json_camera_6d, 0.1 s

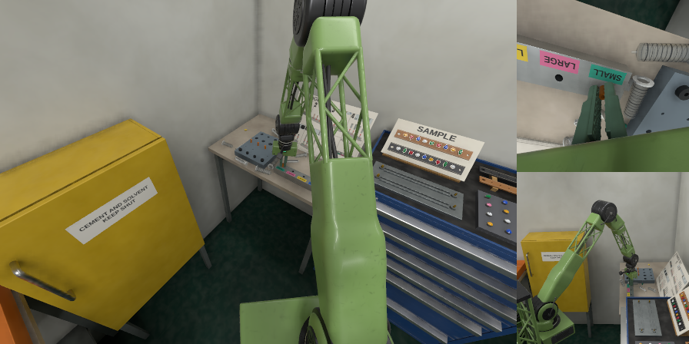R 123 -28 1043, 0 72 69, -99 -8 9, 8. Base. Head -5 44. Camera 741, 0 -72 -69
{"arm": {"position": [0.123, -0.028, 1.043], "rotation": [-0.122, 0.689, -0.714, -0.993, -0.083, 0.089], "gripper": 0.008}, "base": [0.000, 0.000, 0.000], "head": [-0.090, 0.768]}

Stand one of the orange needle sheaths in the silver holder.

{"arm": {"position": [0.123, -0.028, 1.043], "rotation": [-0.122, 0.689, -0.715, -0.993, -0.082, 0.089], "gripper": 0.018}, "base": [0.000, 0.000, 0.000], "head": [-0.091, 0.768]}
